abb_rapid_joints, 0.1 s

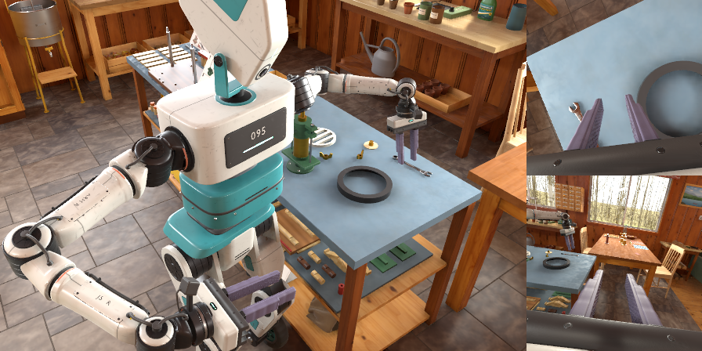R joints 66 81 -77 99 -9 62 -97, 443 -219 337, 16 98 -14, 99 -16 0, 40. L joints 120 126 -114 95 -100 82 -53, 220 658 113, 22 -1 -98, -41 -91 -8, 40. Torso joints 385. Base. Camera 852 -651 1037, -59 56 -59, 69 72 -1
T_ROB_R: MoveAbsJ [66.2,81.0,-76.7,99.1,-9.4,61.5,-96.8], vmax, fine, tool0;
T_ROB_R: g_MoveTo 39.9;
T_ROB_L: MoveAbsJ [120.1,126.1,-113.9,94.6,-100.4,81.8,-53.3], vmax, fine, tool0;
T_ROB_L: g_MoveTo 39.8;
Set_torso [384.7];
Set_base [0.0,0.0,0.0];

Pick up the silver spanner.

T_ROB_R: MoveAbsJ [66.1,81.0,-76.8,99.1,-9.4,61.5,-96.9], vmax, fine, tool0;
T_ROB_L: MoveAbsJ [122.9,126.0,-116.2,81.5,-99.2,78.2,-57.1], vmax, fine, tool0;
Set_torso [385.7];
Set_base [-0.2,0.0,0.0];
